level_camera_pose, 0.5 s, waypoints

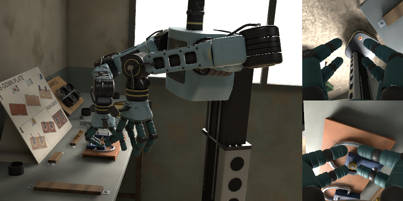R -154 512 1328, -1 100 0, -98 -1 -22, 12, tips 19 -14 109, 19 14 109, -19 14 109, -19 -14 109. L -26 375 987, 1 100 -1, -70 1 72, 33, tips 19 25 131, 19 -25 131, -19 -25 131, -19 25 131. Base. Camera 546, 1 24 97, 100 -4 0
R462628582499600500402499478012t500500500i500500500m500500500r500500500 L494594497501600499430501572033t500500500i500500500m500500500r500500500 B500500500

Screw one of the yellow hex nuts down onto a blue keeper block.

R465628586500600500500500400012t500501500i500501500m500499499 L494594497502600499430502572033t500499500m500499500
